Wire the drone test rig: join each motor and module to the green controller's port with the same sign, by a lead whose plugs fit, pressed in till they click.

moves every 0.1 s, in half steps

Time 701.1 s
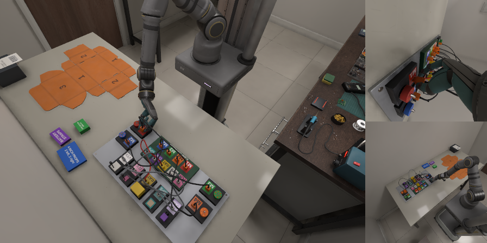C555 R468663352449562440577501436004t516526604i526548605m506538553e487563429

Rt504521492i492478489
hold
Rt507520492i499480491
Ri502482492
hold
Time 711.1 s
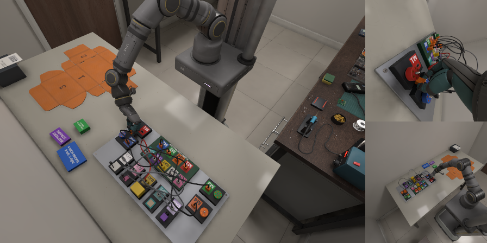C555 R457666350479592466574492433004t514527604i513550605m506537554e488570417

R497500499
R497498499
R494494496
R493486494498500501500
R492478492497500503500
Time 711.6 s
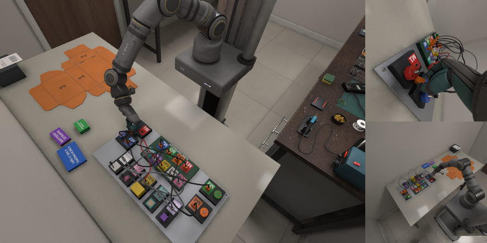C555 R456665349479592466574492433005t515527604i513550605m506538553e488570417

R495474493492500508500t500519493
R503472497487500514500
R514472503478500520500e503466538
R529476507473498527500
R541484515468498531500
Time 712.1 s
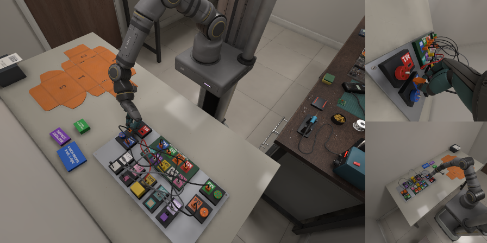C555 R458660348470585456575493434005t513527604i513550605m506538553e489564422

R549494518467498534500
R548504521470498531500
R539510520473498527500
R526512515479498522500
R517512510485498515500
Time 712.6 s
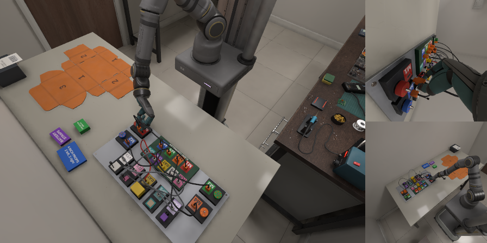C555 R466660352454566440577495436005t513527604i513550605m506538553e488561430

R509510505
R503506503497500503500
hold
hold
hold
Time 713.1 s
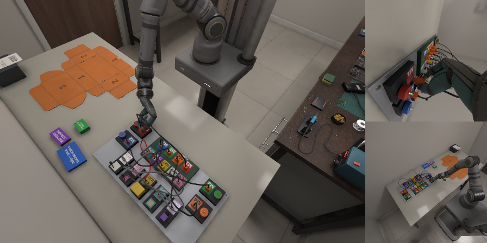C555 R467661352452562438577496437005t513527604i513550605m506538553e487562430

hold
R500506500
R500510500
R500508500504496498500
R500500500507492495500
R499496503507492495500
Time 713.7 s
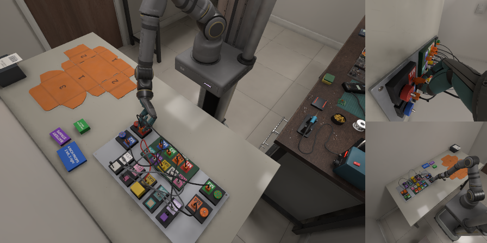C555 R467662352454563438578497438005t513527604i513550605m506538553e487563430

hold
R499502503502498499500
R498504501
R500506500
R500506500
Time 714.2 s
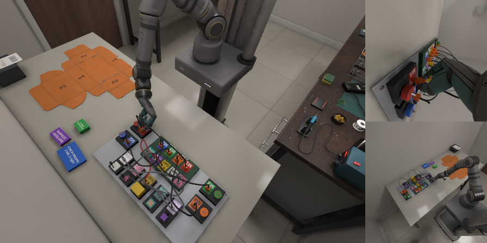C555 R467662353456565438580497440005t513527604i513550605m506538553e487563429

R500508500498502496500
R498508501496504495500
hold
hold
Rt505518494
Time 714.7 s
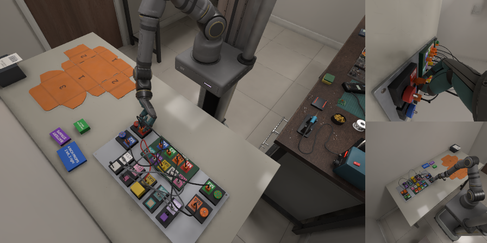C555 R467663353456564437579494439004t511527604i513551605m506538553e486564430

hold
hold
R498500501503498503500
R498496501506496504500
R498494501
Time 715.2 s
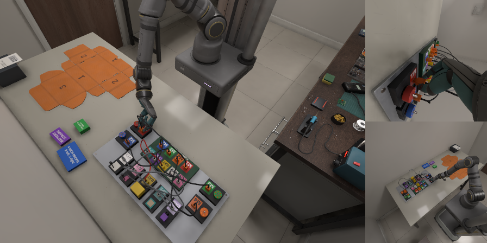C555 R467663353456565438579495439005t512527604i513550605m506538553e486563430

R499492503
R500494504
hold
R499500503
R499504503
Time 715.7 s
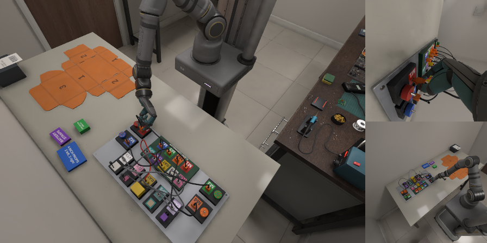C555 R467662353456565438580497440005t513526604i513550605m506538552e487562430

hold
R498506501
R500508500497502497500
R498508501496504495500
hold
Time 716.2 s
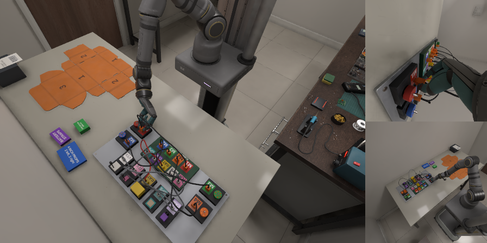C555 R467663354456565438579495439005t512526604i513550605m506538552e486563430

R497504499
hold
hold
R499502498505498502500
R498502496511496504500
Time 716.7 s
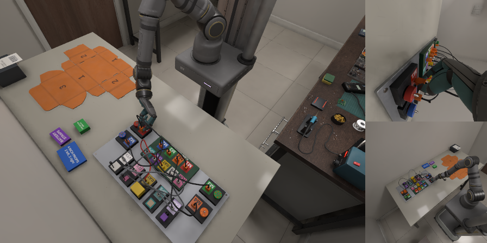C555 R467663354456565438579494439005t512527604i513550605m506538552e486564430

R498500494516494506500t505519493
R498500494518494507500
R498502494518494507500
R498502496518494507500
hold
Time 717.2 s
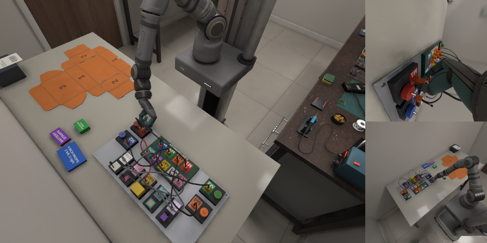C555 R467663353456570444582505442005t513527604i513550605m506538552e489561427

R497504499
hold
hold
hold
hold
R496506502496502495500t505523490i505477489
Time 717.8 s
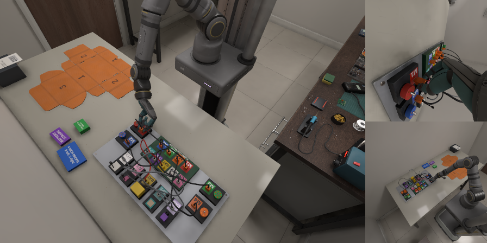C555 R467663353455571445582508443005t513527604i513550605m506538552e490560427

R493508503492504491500t505525489i505476488
R491510504490506487500
R492512506489508485500i505475488
R493512505490506487500
R493512505
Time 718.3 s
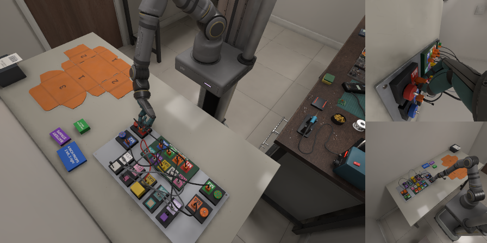C555 R467663353459570442580497440004t513528604i513551605m506538552e487563428

hold
R497512499505502502500
R500512496510502509500
R502512495514500513500
hold
